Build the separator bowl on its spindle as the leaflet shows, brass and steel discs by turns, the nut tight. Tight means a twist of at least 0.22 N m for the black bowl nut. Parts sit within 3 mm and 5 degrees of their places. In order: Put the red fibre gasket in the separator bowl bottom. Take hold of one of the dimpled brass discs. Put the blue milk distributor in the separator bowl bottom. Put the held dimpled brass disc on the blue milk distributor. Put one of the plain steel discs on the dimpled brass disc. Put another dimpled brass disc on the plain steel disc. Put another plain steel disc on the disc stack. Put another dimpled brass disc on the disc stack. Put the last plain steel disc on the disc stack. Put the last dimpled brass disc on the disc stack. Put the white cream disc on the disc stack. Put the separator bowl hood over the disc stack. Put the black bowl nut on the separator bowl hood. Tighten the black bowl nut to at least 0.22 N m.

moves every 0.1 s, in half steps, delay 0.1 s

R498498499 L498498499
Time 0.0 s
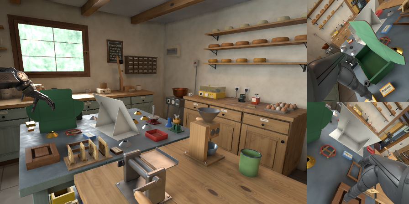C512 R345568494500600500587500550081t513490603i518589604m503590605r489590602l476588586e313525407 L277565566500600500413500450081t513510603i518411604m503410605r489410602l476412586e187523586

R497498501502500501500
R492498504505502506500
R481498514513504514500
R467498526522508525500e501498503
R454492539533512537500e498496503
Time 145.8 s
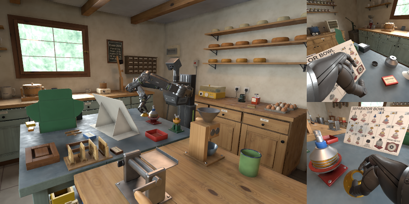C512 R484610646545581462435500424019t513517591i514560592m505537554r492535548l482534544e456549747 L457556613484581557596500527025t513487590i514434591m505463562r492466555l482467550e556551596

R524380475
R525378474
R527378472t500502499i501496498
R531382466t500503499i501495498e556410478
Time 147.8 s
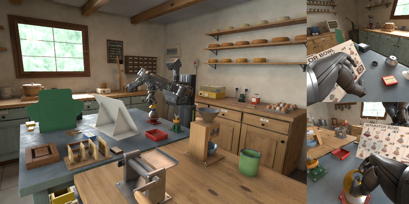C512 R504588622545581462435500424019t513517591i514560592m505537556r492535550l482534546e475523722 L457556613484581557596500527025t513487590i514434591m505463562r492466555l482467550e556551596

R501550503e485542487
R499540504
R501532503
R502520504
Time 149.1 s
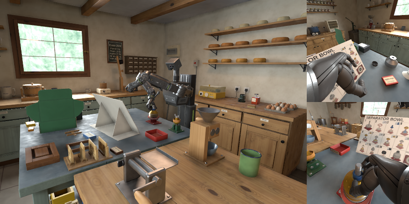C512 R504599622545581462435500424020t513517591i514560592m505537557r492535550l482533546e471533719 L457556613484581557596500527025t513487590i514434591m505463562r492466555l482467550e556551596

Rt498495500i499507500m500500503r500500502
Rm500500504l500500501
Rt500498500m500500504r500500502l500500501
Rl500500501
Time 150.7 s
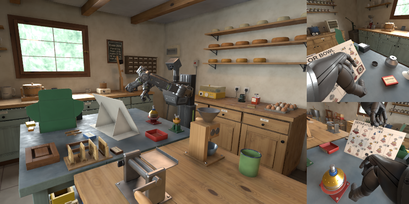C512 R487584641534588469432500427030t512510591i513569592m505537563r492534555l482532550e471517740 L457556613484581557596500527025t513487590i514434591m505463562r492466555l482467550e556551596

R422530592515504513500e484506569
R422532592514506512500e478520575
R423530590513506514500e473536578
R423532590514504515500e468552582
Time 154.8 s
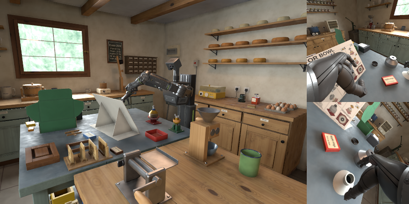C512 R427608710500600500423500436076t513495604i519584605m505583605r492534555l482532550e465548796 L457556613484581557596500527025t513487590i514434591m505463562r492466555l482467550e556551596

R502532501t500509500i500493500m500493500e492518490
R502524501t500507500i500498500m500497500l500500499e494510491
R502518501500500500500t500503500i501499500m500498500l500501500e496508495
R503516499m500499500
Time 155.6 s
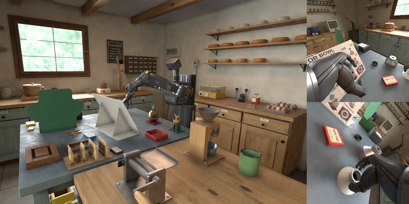C512 R427617710500600500423500436044t513513604i520570606m505569605r492534555l482533549e464552795 L457556613484581557596500527025t513487590i514434591m505463562r492466555l482467550e556551596

Ri500498500
hold
Rt500505500i500496500m500495500
Rt500505500i500495500
Ri500495500m500495500
Rt500504500i500495500m500495500
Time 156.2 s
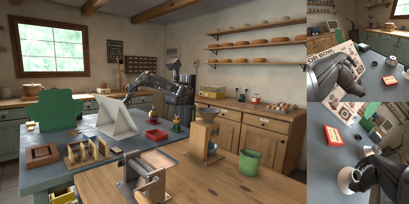C512 R427617710500600500423500436039t513514605i520566606m505566605r492534556l482533550e464552795 L457556613484581557596500527025t513487590i514434591m505463562r492466555l482467550e556551596

Rt500504500i500494500m501495500
Rt500504500i500494500m501495500
Rt500499500i500494500m500499500
Rt500504499i500497499m500498499r500500499
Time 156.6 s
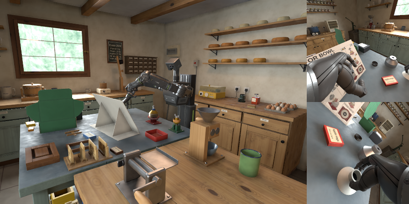C512 R427617710500600500423500436032t513517605i520561606m505561606r492534556l482533550e464552795 L457556613484581557596500527025t513487590i514434591m505463562r492466555l482467550e556551596

Rt501514497i499495498m499494498r500500498l500500498
Rt502523494i499492498m500490497r500500497l501500498
R504482498t502524493i498490497m500489496
R508452496i499489497m500488496r500500497l501500498
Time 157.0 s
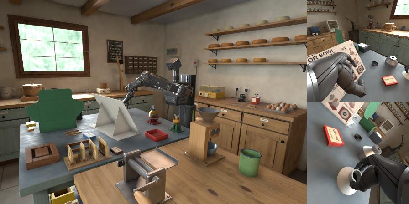C512 R427617710500600500423500436029t513518604i520559605m505560605r492534554l482533549e464552795 L457556613484581557596500527025t513487590i514434591m505463562r492466555l482467550e556551596

R521426480500498500500i498488497
R540416460500496500500r500500498l500500498
R559418436r500500498l500500498e487452455
R572422421502494501500
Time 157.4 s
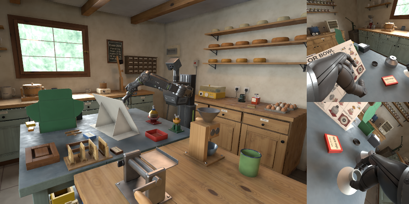C512 R430607707500600500424500435028t513519604i520559605m506560605r492534551l483533547e464549795 L457556613484581557596500527025t513487590i514434591m505463562r492466555l482467550e556551596

R578426415r499500498l500500498
R582428413500494500500
R582428413e492444417
R582428413498494499500r500501499l500501499e498440411
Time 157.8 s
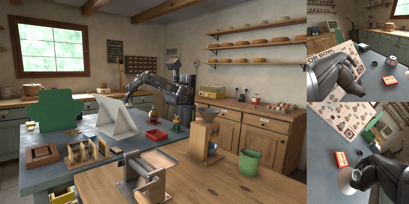C512 R442594692499600501425500433028t513519604i520559605m505560605r492533549l482533545e462540783 L457556613484581557596500527025t513487590i514434591m505463562r492466555l482467550e556551596

R582428413500494500500
R579428414500494500500
R579428414500494500500
R581428415498494499500r500501499l500501499e523450407
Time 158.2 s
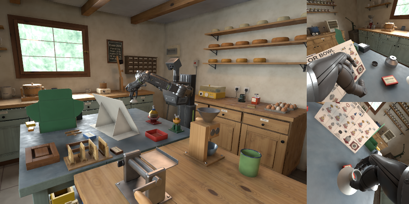C512 R456581676499600501428500431028t513519604i520559605m505560605r492534548l482534544e462529767 L457556613484581557596500527025t513487590i514434591m505463562r492466555l482467550e556551596

R582430413498494499500e533446406
R585436413498494499500e549438405
R586446411e554444404
R588458408498496499500e555460399
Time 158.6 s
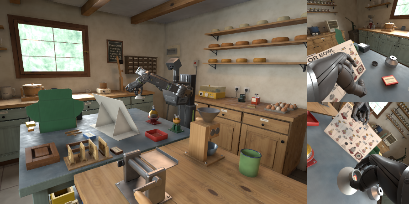C512 R470569660500600501430501429028t513519604i520559605m505560605r492535548l482535543e467519751 L457556613484581557596500527025t513487590i514434591m505463562r492466555l482467550e556551596

R587476405498494499500r500501499e552478397
R587494405
R586512406499494502500
R586530411
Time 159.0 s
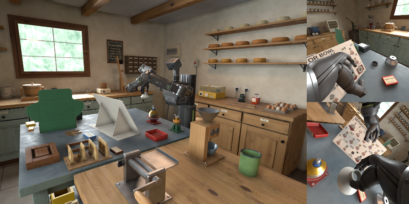C512 R483564645500600501432501427028t513519604i520559605m505560605r492536547l482535543e477513732 L457556613484581557596500527025t513487590i514434591m505463562r492466555l482467550e556551596

R581546415497494501500e538542400
R577560420e533556403
R560554437497496501500e522556423
R535534463
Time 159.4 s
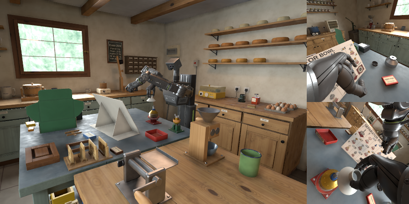C512 R498569629500600501434501425028t513519604i520559605m505560605r492536547l482535543e485519714 L457556613484581557596500527025t513487590i514434591m505463562r492466555l482467550e556551596

R514512487497498501500
hold
hold
hold
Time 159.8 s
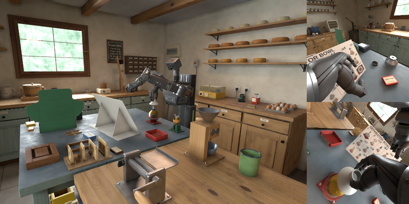C512 R504575622500600501435500424028t513519604i520559605m505560605r492536547l482535543e486523708 L457556613484581557596500527025t513487590i514434591m505463562r492466555l482467550e556551596

hold
hold
R498500506
hold
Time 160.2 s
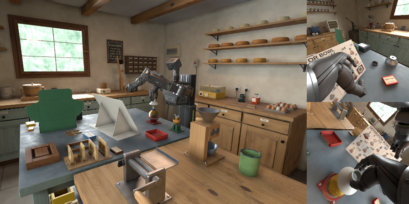C512 R504575622500600500435500424028t513519604i520559605m505560605r492536547l482535543e486523709 L457556613484581557596500527025t513487590i514434591m505463562r492466555l482467550e556551596

hold
hold
hold
R501520503
R501542503e488530489
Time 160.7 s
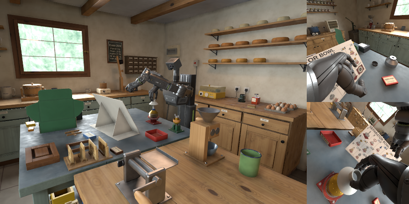C512 R504575622500600500435500424028t513519604i520559605m505560605r492536547l482535543e486523709 L457556613484581557596500527025t513487590i514434591m505463562r492466555l482467550e556551596

R501562503e481548485
R502568504e477558484
R502562504e477560484
R502550504e482548488
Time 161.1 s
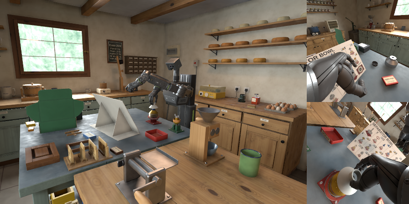C512 R504585622500600500435500424028t513519604i520559605m505560605r492536547l482535543e483529707 L457556613484581557596500527025t513487590i514434591m505463562r492466555l482467550e556551596

R501538503
R501528503 L502498504
R501516503
hold
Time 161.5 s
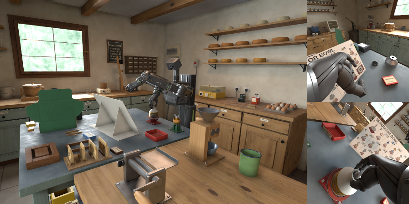C512 R504592622500600500435500424028t513519604i520559605m505560605r492536547l482535543e481536705 L457556613484581557596500527025t513487590i514434591m505463562r492466555l482467550e556551596

hold
hold
Rt500517496i500492498m499491497
Rt500506499i500497499m500497499
Rt500499500i500501500m500501500
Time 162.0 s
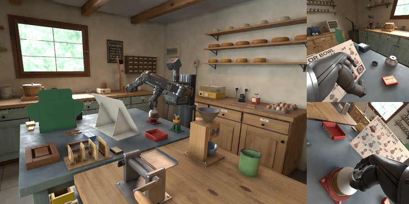C512 R504594622500600500435500424028t513519604i520559605m505560605r492536547l482535543e481536705 L457556613484581557596500527025t513487590i514434591m505463562r492466555l482467550e556551596

Rt500499500i499502500
Rt500499500i499502500m500502500
Rt500498500i500502500m500502500
Rt500495500i500505500m500506500r500499501l500500501
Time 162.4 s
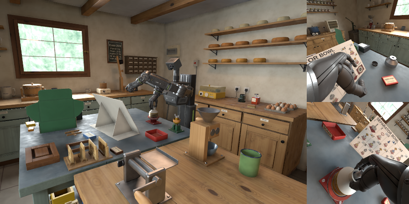C512 R504593622500600500435500424033t512516605i520561605m505562605r492536547l482535543e481536705 L457556613484581557596500527025t513487590i514434591m505463562r492466555l482467550e556551596

Rt500490500i500511500m500510500r500497503l501498502
Rt500487500i500514500m500513500r500499505l500498504
Rm500509500r500499504l500499503
Rl500500502
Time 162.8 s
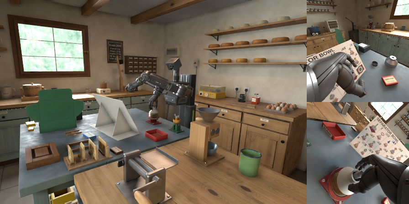C512 R504593622500600500435500424051t512508605i520571605m505572606r492534550l482533545e481536705 L457556613484581557596500527025t513487590i514434591m505463562r492466555l482467550e556551596

Rr500501503l501500501
R501494503r500501503l500500501
R501462503l500500501
R499426504l500500501
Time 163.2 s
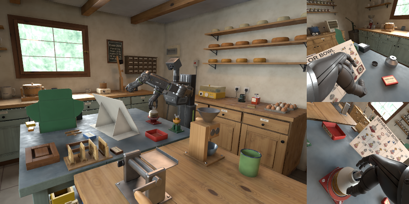C512 R504593622500600500435500424062t512502605i520576605m505576605r492534553l482533547e481536705 L457556613484581557596500527025t513487590i514434591m505463562r492466555l482467550e556551596

R485408514r500499501l500500501
R465416527l500500501e490450542
R433450544l500500501e475452561
R411484558l501500502e467454577
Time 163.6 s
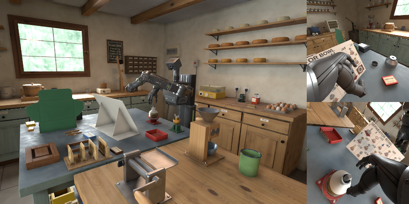C512 R501580624500600500435500424062t512502604i520576605m505576605r492534555l482533548e480530709 L457556613484580557596500527025t513487590i514434591m505463562r492466555l482467550e556551596

R397508568e453476582
R392516572e447496585
R392516572e445512583
R394518570e448522583
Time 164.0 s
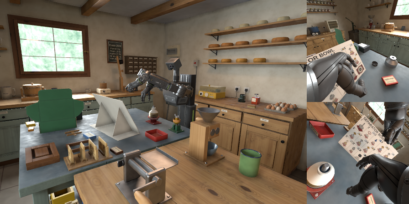C512 R485579635500600500435500424062t512502604i520576605m505576605r492534555l483533550e473524724 L457556613484581557596500527025t513487590i514434591m505463562r492466555l482467550e556551596

R394518570e448534583
R395518571
R394518570
R394518570
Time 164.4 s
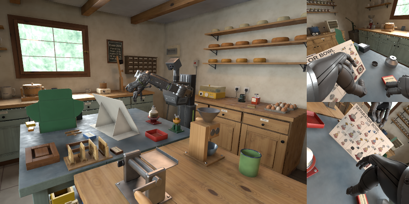C512 R466583647500600500435500424062t512502604i520576605m505576605r492534555l483533550e464529739 L457556613484581557596500527025t513487590i514434591m505463562r492466555l482467550e556551596

R394520570
R395518571e480530571
R395518571e485528567
R394518570e490526561
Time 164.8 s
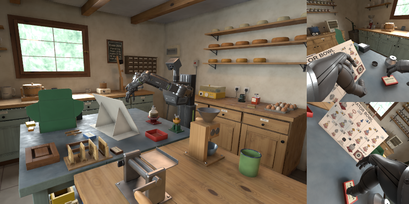C512 R449586657500600500435500424062t512502604i520576605m505576605r492534555l483533550e459535753 L457556613484581557596500527025t513487590i514434591m505463562r492466555l482467550e556551596

R394518570
R394518570
R394518570
R394518570
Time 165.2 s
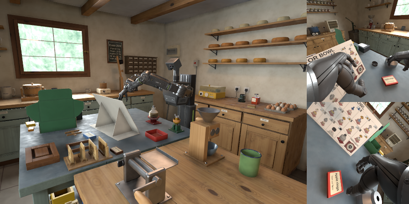C512 R430589670500600500435500424062t512502604i520576605m505576605r492534555l483533550e457540764 L457556613484581557596500527025t513487590i514434591m505463562r492466555l482467550e556551596

R395518568
R395518568e496528517
R394518570e495526507
R401516566
